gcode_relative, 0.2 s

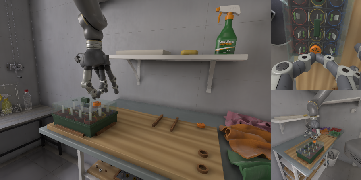R 412 291 168, 2 0 -100, 79 61 2, 0, tips 0 -10 175, 30 95 176, 0 6 177, -30 97 176. Base. Camera 326 -269 294, 42 89 -19, 91 -42 3

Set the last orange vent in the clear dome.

G91 G1 X11.5 Y-5.0 Z10.4 A0.1 B-0.5 C1.8 S0.0
M100 (thumb) 0.0 -20.2 6.0
M100 (index) 0.0 12.9 -6.8
M100 (middle) 0.0 24.8 10.7
M100 (ring) 0.0 12.6 -7.2
